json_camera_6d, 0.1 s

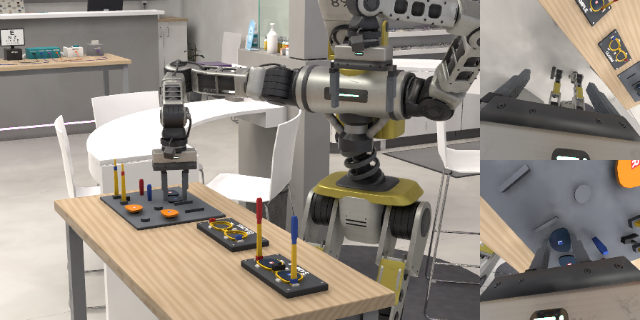R -169 92 2079, 0 97 23, -98 4 -17, 39. L 254 -117 1669, 0 97 23, -86 -11 49, 110. Camera 583, 0 -97 -23
{"right": {"position": [-0.169, 0.092, 2.079], "rotation": [0.174, 0.229, -0.958, -0.985, 0.041, -0.169], "gripper": 0.039}, "left": {"position": [0.254, -0.117, 1.669], "rotation": [-0.504, 0.201, -0.840, -0.864, -0.113, 0.491], "gripper": 0.110}}

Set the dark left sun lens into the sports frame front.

{"right": {"position": [-0.168, 0.087, 2.077], "rotation": [0.178, 0.229, -0.957, -0.984, 0.042, -0.173], "gripper": 0.036}, "left": {"position": [0.254, -0.117, 1.669], "rotation": [-0.503, 0.201, -0.841, -0.864, -0.113, 0.490], "gripper": 0.110}}
